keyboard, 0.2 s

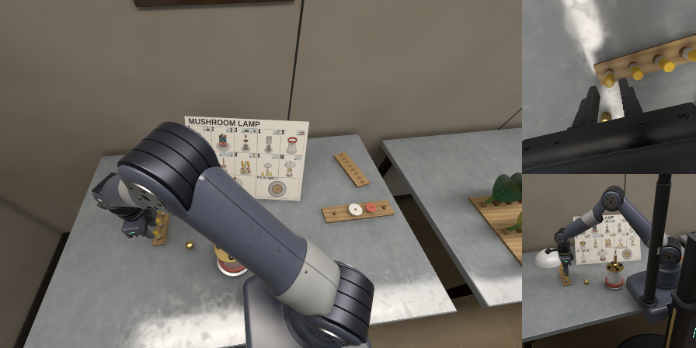R -346 671 288, 1 100 -1, -12 1 99, 30. Base. Head -7 53. Camera 749, 0 80 60, 100 0 0

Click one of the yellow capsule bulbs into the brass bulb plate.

> f19
